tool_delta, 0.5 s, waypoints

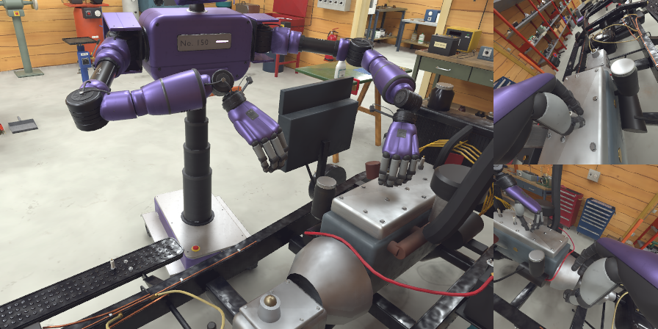R 121 658 1291, 24 95 19, 69 -3 -72, 66, tips 26 36 218, 37 128 220, 7 128 219, -22 129 212, -48 132 191. L 611 772 1356, 0 100 0, 34 0 94, 8, tips 27 -61 218, 37 -92 219, 6 -99 219, -22 -91 213, -48 -95 191. Camera 1677, 2 47 88, 100 -5 0

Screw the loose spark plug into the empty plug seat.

R501501499500500500501t500499500i500499500m500500500l500500500 L494503502500499567492t501481495i499507497m501505499l500499500
